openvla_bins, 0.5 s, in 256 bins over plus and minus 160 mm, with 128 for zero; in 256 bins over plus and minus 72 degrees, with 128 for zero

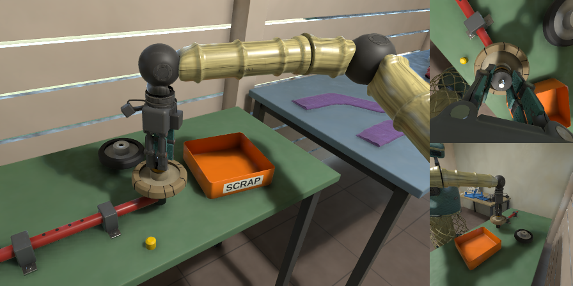R -133 34 788, -9 84 54, 22 -51 83, 34. Camera 628, 9 -83 -54

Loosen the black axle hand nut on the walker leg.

128 128 128 137 46 74 29
